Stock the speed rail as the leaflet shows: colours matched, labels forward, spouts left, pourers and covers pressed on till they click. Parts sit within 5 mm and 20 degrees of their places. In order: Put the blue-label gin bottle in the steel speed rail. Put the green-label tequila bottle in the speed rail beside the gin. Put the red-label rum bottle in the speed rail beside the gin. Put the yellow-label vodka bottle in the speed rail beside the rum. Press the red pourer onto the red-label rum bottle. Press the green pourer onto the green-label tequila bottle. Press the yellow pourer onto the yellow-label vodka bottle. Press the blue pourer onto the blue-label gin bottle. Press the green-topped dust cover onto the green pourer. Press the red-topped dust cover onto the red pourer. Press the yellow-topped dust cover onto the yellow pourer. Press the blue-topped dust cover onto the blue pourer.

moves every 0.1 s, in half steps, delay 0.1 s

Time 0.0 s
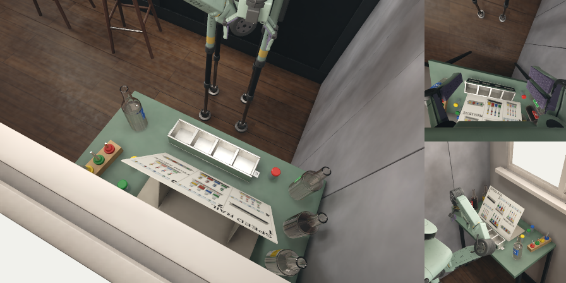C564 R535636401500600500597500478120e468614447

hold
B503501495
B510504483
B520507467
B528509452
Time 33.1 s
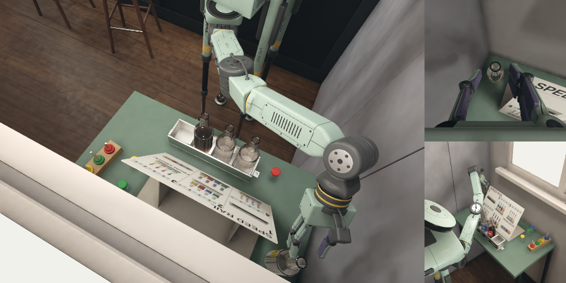C564 R563650255493582443401500512056e525633362

R496564468
R498552475
R498534484500500500460
R499518493500500500460
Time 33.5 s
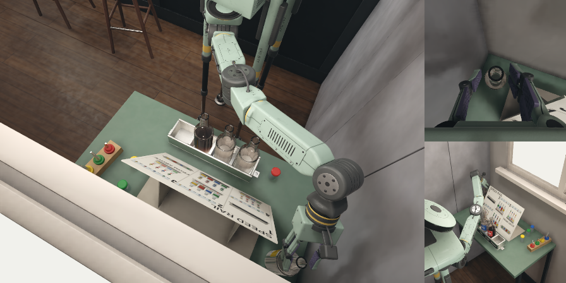C564 R563662249493582443401500512056e528639360

R499508497500500500460
R499502497500500500460
R501500498500500500460
R502500501498500499467
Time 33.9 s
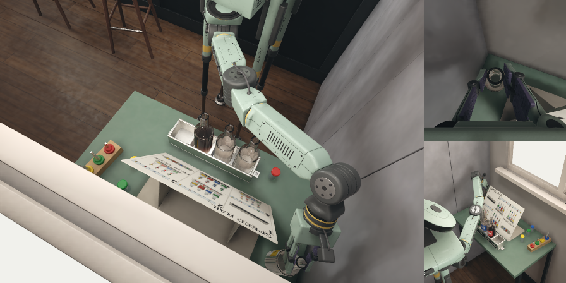C564 R562664248493582444401500513028e529640360

hold
hold
hold
R503480503
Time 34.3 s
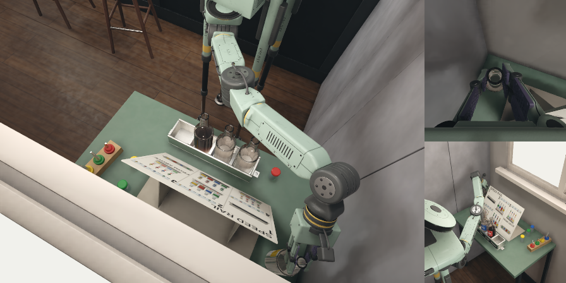C564 R562664248493582443401500513027e527641360

R506462511
R517444538500498500500
R526440566500496500500
R531440590498496499500
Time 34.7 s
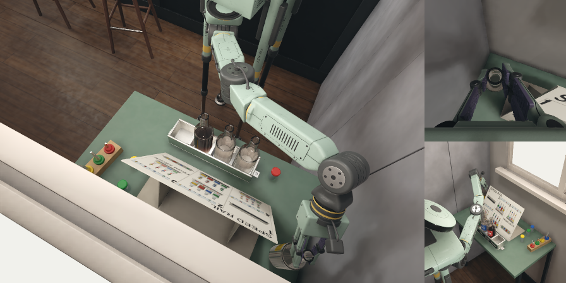C564 R565657253493582443401500511027e526637361

R534442604500496500500
R534444613500496500500
R532448614500496500500e456474516
R528450617500496500500e462474518
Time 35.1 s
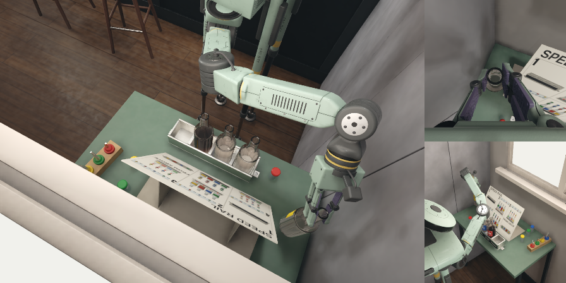C564 R573645276495582443400500508027e512630364

R523450619500496500500
R513456621
R504460623
R490466624
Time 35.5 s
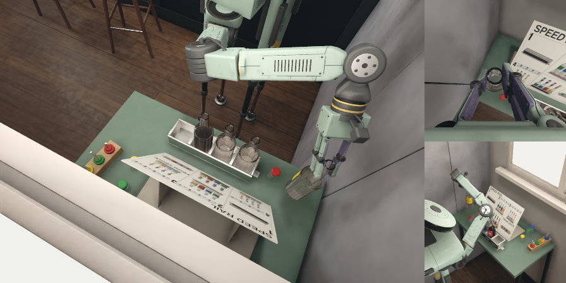C564 R577636302497582443400500506027e503624368

R475470624
R457480621500504500500e446490525
R441488612502506501500
R425496603502508501500
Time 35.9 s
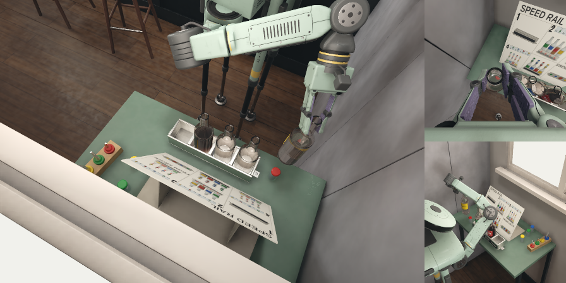C564 R570632328496582442400500507027e493620374

R413498596500510500500
R403500589500510500500e410492562
R399502579502510501500e404484583
R395502572501512503500e407490591
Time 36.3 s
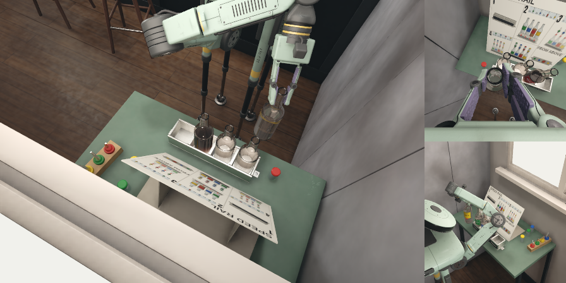C564 R548632350493582443401501514027e470619388

R390502568499512502500e408498604
R386500562500514500500e408500624
R380496557500516500500e412506639
R380496546500516500500e427514640
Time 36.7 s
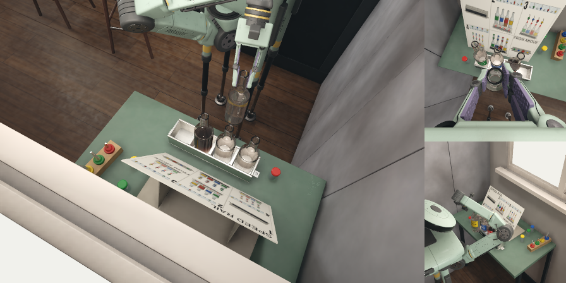C564 R527633362488582444402500522027e454619406

R378498535502518501500e444514652
R385500514500520500500e464516630
R397504491500520500500e474524580
R414516463500522500500
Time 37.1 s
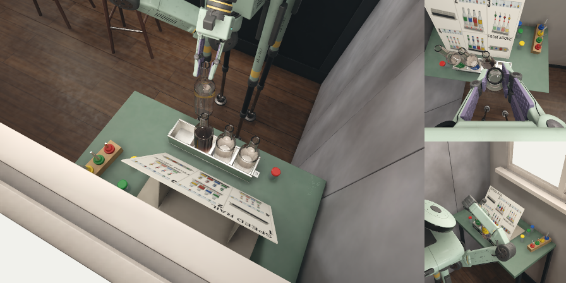C564 R501634368480582446406500535027e442623436

R429528443500522500500
R452536445498518499500
R470540454498514499500
R487528475
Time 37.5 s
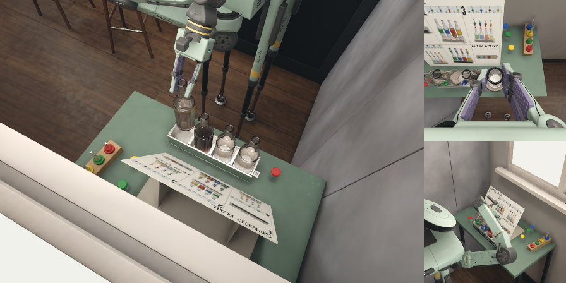C564 R488642357473582450412500548027e439626440

R496514489500502500500
R500502500
R502498501
hold
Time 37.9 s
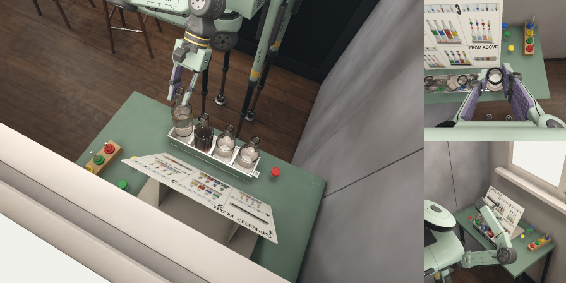C564 R486646354472582450413500549027e439628439

hold
hold
R497508501
R496522500
R498534499e490522498
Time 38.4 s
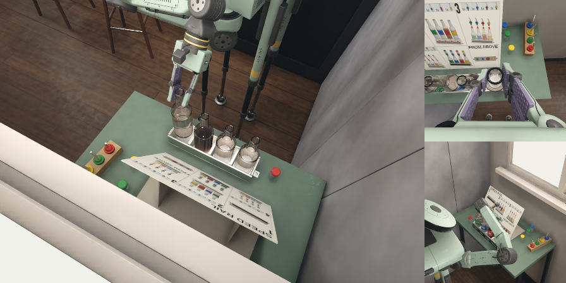C564 R486649354472582450413500549027e438629439

R502542501
R501550503
R499548502
R501536503
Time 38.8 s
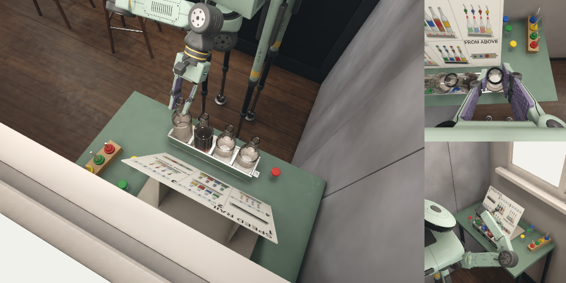C564 R486660354472582450413500549027e436635439

R501522503
R501508503
hold
hold
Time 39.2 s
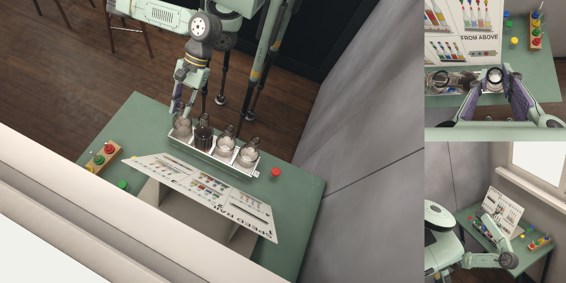C564 R486663354472582450413500549027e435636440

R500502500500500500512
hold
hold
R500500500
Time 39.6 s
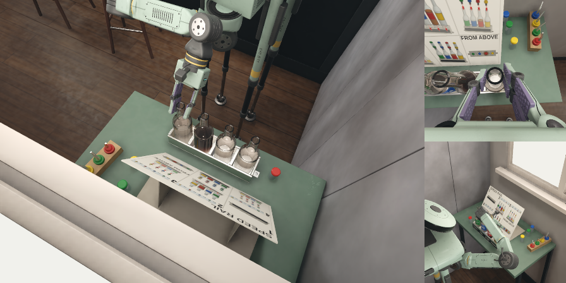C564 R486663354471582450413500550036e435636440

R502496501500500500515
R506480507
R507462514
R501448513503498499500
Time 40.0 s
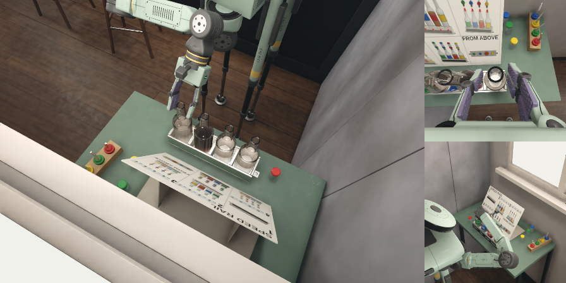C564 R487660355471582450413500549054e436635440

R492442508506496496500
R471448496511494494500
R450462485514492493500
R428484476520490489500e498508506
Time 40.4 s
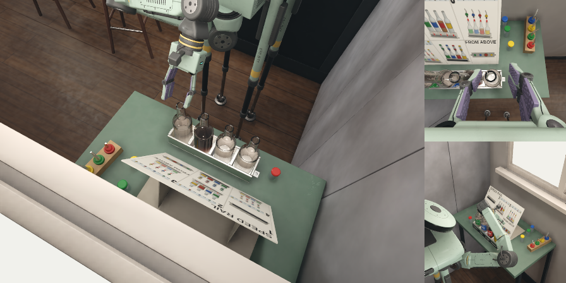C564 R483649356476585454411500546055e437632441

R412506471524492489500e499502508
R400524470524494489500e496512500
R396538468522494490500
R396550468521494492500e496512489
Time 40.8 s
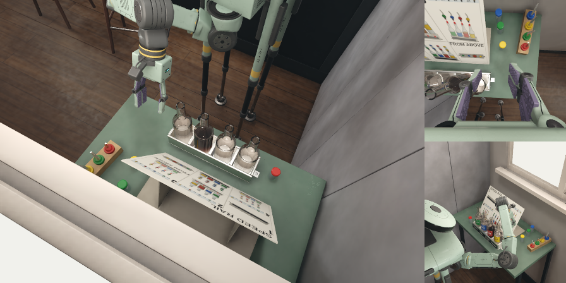C564 R463651349487594469409501541055e436634441

R396558468520496493500e501498487
R397562471520500493500
R401566473520500493500
R408570476520502493500
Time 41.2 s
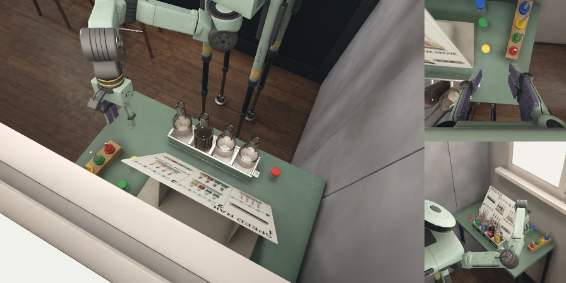C564 R440663343495599485408501538055e435636437

R415572479520504493500e506508457
R434566482515504496500e507502464
R453554488512504498500
R476536494
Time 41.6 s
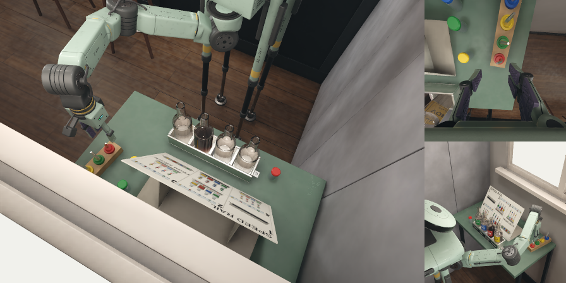C564 R423679338501600499409501540055e436641425

R490520498
R498506499499500502500
R500502500
hold
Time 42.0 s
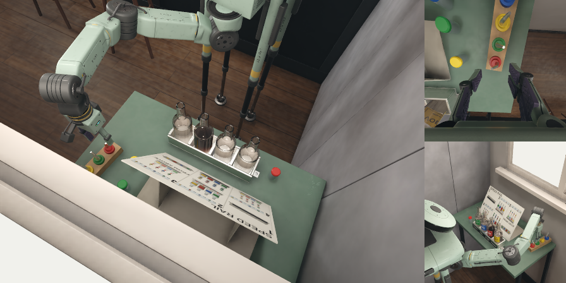C564 R421682338500600500409500541055e436642425

hold
hold
R501524498
R499550497
R499568497
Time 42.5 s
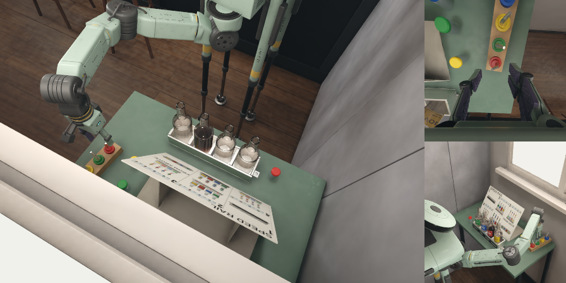C564 R422685338500600500409500541055e435644425

R498572499
R500560500
R500538500500500500460
R500522500500500500460
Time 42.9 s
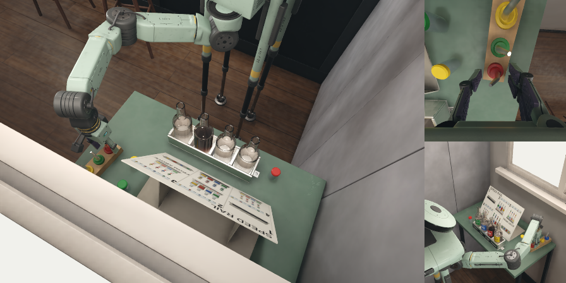C564 R421699337500600500409500541055e434650426

R500510500500500500460
R500502500500500500460
R500500500500500500460
R500500500500500500464
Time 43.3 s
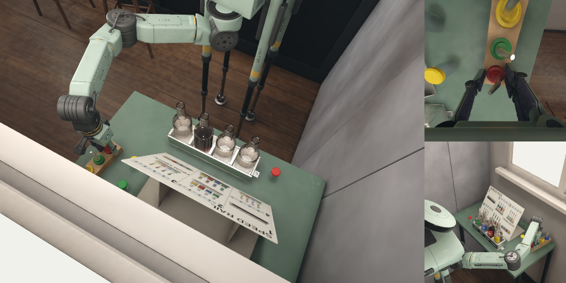C564 R421701337500600500409500541035e433651426

hold
hold
hold
R500480500
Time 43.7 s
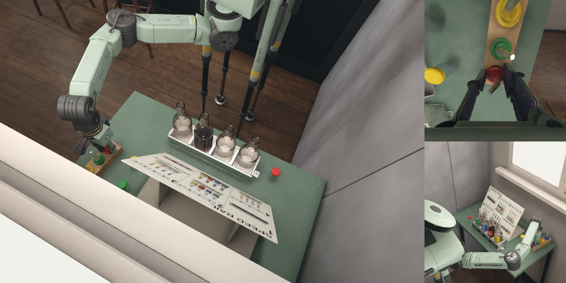C564 R421701337500600500409500541034e433651426

R500458500
R502440501
R507432499
R523418497500498500500
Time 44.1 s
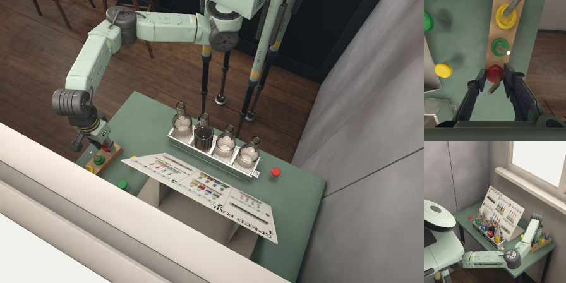C564 R421693338500600500409500541034e434647426

R545408496
R566408493500496500500
R582412492
R590418493
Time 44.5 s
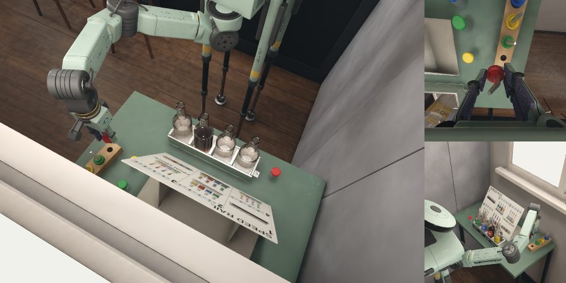C564 R431674337500600500408500539034e438637424

R592424494501498498500
R598430501
R603438507501498498500
R610450512
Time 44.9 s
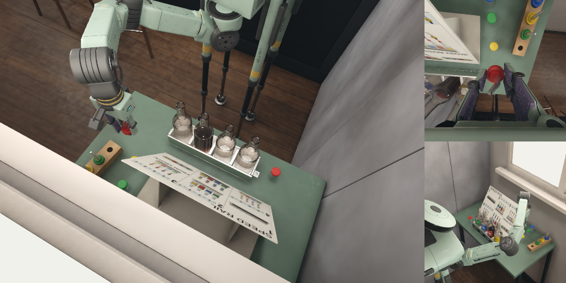C564 R451657336500600500407500538034e443627420

R615460517500498500500
R614466518
R613468520501498498500
R613472520
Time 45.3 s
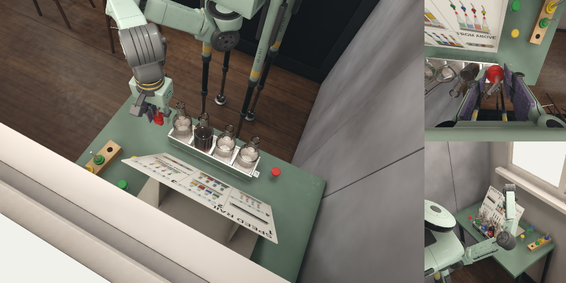C564 R476647339499600499407499537034e448619419

R610476519501498498500e520490467
R593486516501498498500e512510457
R569496512501498498500e510508467
R538502508
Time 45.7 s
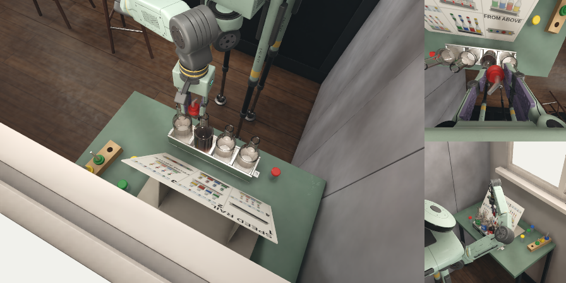C564 R499642344499600500406499535034e453616413

R518504503
R506504501
R501504498
R500502500
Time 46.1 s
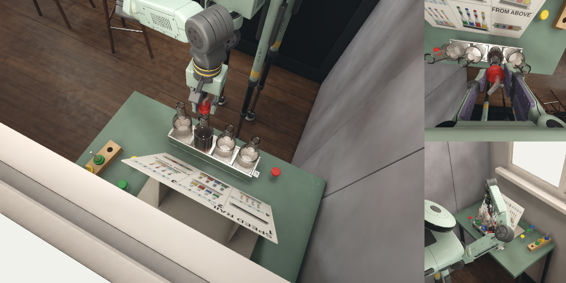C564 R504643345500600500406500535034e454616411

hold
hold
hold
R500514500
R500528500
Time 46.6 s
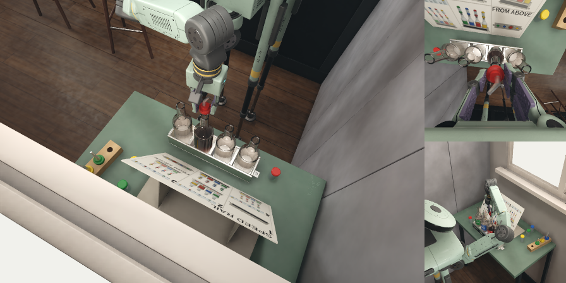C564 R504643345500600500406500535034e453616411

R498538499
R498540499
R500534500
R502522501
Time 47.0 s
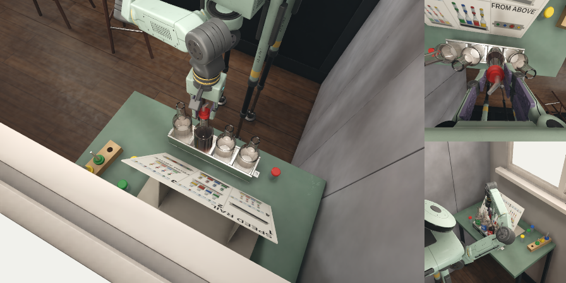C564 R504651345500600500406500535034e451619411

R500516500
R500522500
hold
hold
